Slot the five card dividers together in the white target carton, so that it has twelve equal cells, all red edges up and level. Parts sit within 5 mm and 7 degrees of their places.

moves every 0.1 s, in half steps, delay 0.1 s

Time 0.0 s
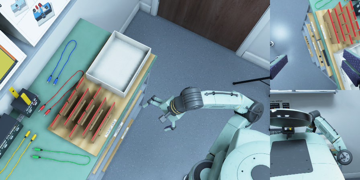C568 R535805345457590501438470573120e635802353

hold
R500494500
R500484500e500484500
R500476500e500474500
R500478500e501476502
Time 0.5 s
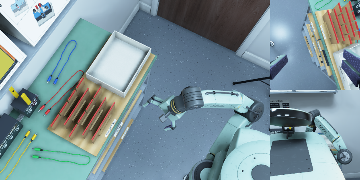C568 R535802345457590501438470573120e635799353

hold
hold
hold
hold
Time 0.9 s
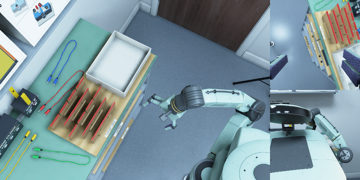C568 R535801345457590501438470573120e635798353

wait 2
B500497500
B501493500
B502489500
B503485500
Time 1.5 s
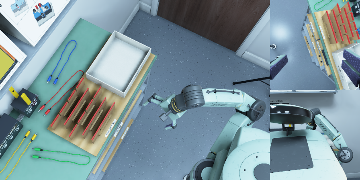C568 R536801347457590501438470573120e636798355

B504480500
B505476500
B505473500
B506469500
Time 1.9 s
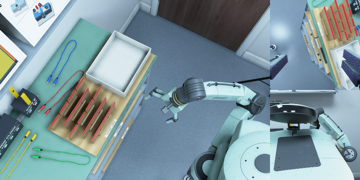C568 R538801355457590501438470573120e639798364

B506467500
B507464500
B507461500
B507458500
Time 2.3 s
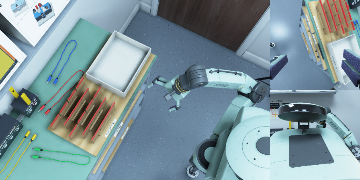C568 R542801369457590501438470573120e642798379

B508456499
B508455499
B508455500
B509454500
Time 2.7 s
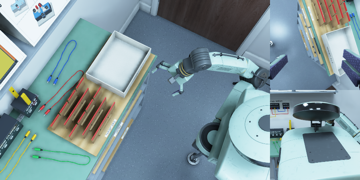C568 R547801387457590501439470573120e648798397

B509454500
B508455500
B508455500
B508455500
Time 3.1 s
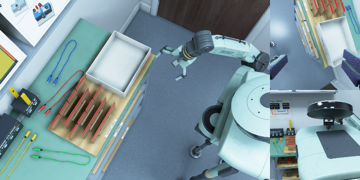C568 R552801406457590501439470573120e653798416

B508458500
B508460500
B507462500
B506464500
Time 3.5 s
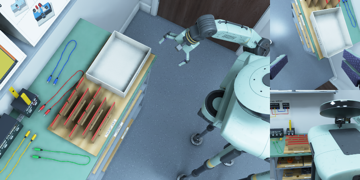C568 R556801423457590501439470573120e657798433

B506467499
B506471499
B505475500
B504478500
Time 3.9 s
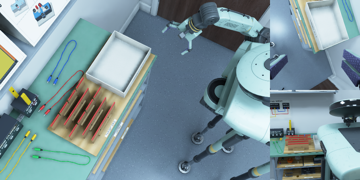C568 R560801437457590501439470573120e660798445

B503482500
B502486500
B502491500
B501495500
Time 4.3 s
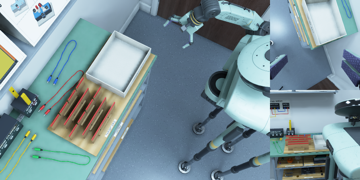C568 R562801444457590501439470573120e662798451

hold
hold
hold
hold
